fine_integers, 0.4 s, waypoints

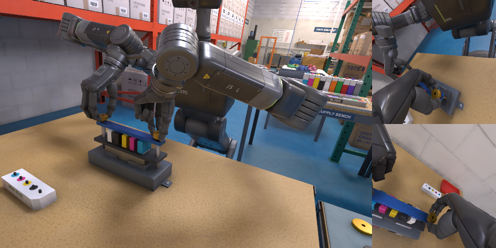R 485 -105 942, -1 0 -100, 99 -16 -1, 20, tips 15 29 124, 24 64 125, 6 63 124, -10 41 63, -21 39 57. L 488 84 943, 0 1 -100, 57 82 1, 21, tips 15 -29 124, 24 -64 125, 6 -64 125, -10 -40 64, -21 -39 58. Base. Camera 884 333 1161, -84 -38 -38, -44 89 9
48506,-10459,94221,-23859,-20387,91,2018,1511,2859,12369,2354,6418,12476,582,6334,12415,-968,4068,6322,-2124,3910,5716,48786,8434,94299,9471,29948,92,2066,1455,-2871,12403,2369,-6429,12462,644,-6446,12506,-965,-4002,6433,-2129,-3921,5784,0,0,0

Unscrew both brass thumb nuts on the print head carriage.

48518,-10441,94325,-13288,-28446,40,456,1714,4915,11693,2245,5397,12189,583,5540,12110,-965,4069,5898,-2072,4001,5432,48767,8411,94382,-3813,31172,47,499,1707,-4663,11908,2273,-5740,12274,550,-5604,12198,-963,-3998,6032,-2030,-4021,5509,-9,-16,0
